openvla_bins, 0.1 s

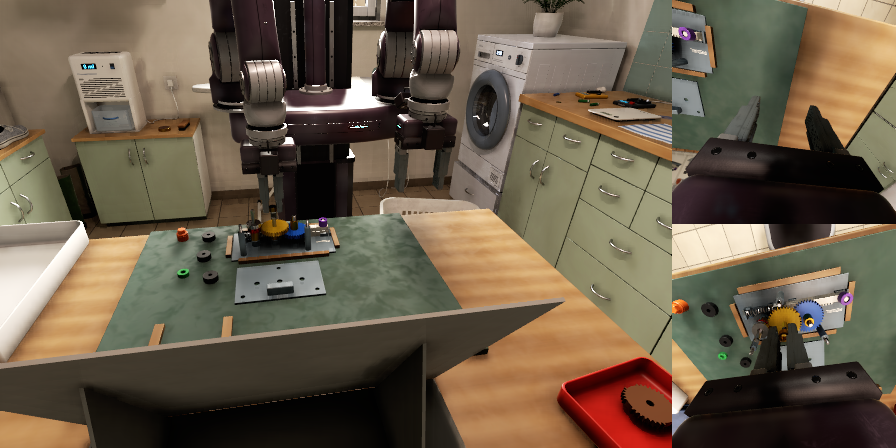R -121 -38 757, -1 87 49, 98 -8 16, 14. L 155 -78 741, -1 87 49, 99 -7 15, 65. Base. Camera 444, 1 -87 -49

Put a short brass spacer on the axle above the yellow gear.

128 129 129 128 128 128 0 128 128 128 128 128 128 175 128 128 128
